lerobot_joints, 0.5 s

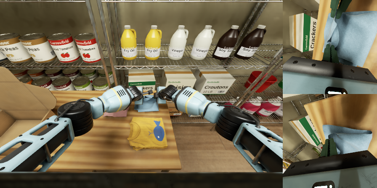R joints 72 17 -80 55 -128 38 132, 674 -103 859, 59 26 -76, -79 0 -61, 3. L joints 77 0 -93 41 52 -37 -36, 670 -5 856, 60 -23 -77, -79 1 -61, 2. Torso joints 510. Base. Head 0 44. Camera 105 0 1439, 72 0 -69, 0 -100 0
{"right_j1.pos": 71.7, "right_j2.pos": 17.0, "right_j3.pos": -80.2, "right_j4.pos": 55.0, "right_j5.pos": -128.1, "right_j6.pos": 37.6, "right_j7.pos": 132.3, "right_grip.pos": 3, "left_j1.pos": 76.6, "left_j2.pos": -0.2, "left_j3.pos": -92.5, "left_j4.pos": 40.8, "left_j5.pos": 51.8, "left_j6.pos": -36.5, "left_j7.pos": -36.0, "left_grip.pos": 2, "t1.pos": 509.6, "forward.pos": 0.0, "left.pos": 0.0, "turn_left.pos": 0.0, "pan.pos": 0.1, "tilt.pos": 44.0}

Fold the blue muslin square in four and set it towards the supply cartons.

{"right_j1.pos": 69.2, "right_j2.pos": 15.2, "right_j3.pos": -81.4, "right_j4.pos": 50.8, "right_j5.pos": -139.1, "right_j6.pos": 28.4, "right_j7.pos": 139.2, "right_grip.pos": 0, "left_j1.pos": 73.7, "left_j2.pos": -3.5, "left_j3.pos": -94.3, "left_j4.pos": 33.6, "left_j5.pos": 40.3, "left_j6.pos": -27.7, "left_j7.pos": -28.6, "left_grip.pos": 0, "t1.pos": 510.0, "forward.pos": -0.1, "left.pos": 0.2, "turn_left.pos": 0.0, "pan.pos": 0.1, "tilt.pos": 43.9}
